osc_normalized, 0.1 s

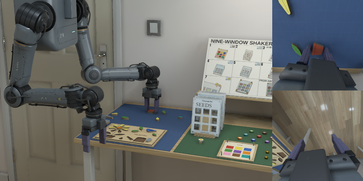R 300 -280 64, 0 0 -100, -34 -94 0, 94. L 404 381 17, 0 0 -100, -95 30 0, 47. Base. Camera 835 -1777 720, -23 94 -26, 97 23 0

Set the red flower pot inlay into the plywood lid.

[0.000, 0.000, 0.000, 0.000, 0.000, 0.000, -1.00, 0.002, 0.002, -0.001, 0.000, 0.000, 0.000, 0.85, 0.000, 0.000, 0.000]
